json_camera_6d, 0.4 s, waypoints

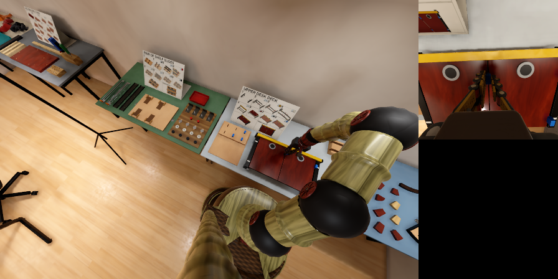R 554 90 980, 0 40 92, 90 41 -18, 13. Base. Camera 1053, 0 -40 -92
{"arm": {"position": [0.554, 0.090, 0.980], "rotation": [0.443, -0.821, 0.359, 0.896, 0.405, -0.179], "gripper": 0.013}, "base": [0.000, 0.000, 0.000]}

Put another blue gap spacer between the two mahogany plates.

{"arm": {"position": [0.554, 0.092, 0.983], "rotation": [0.443, -0.823, 0.357, 0.897, 0.405, -0.179], "gripper": 0.000}, "base": [0.000, 0.000, 0.000]}
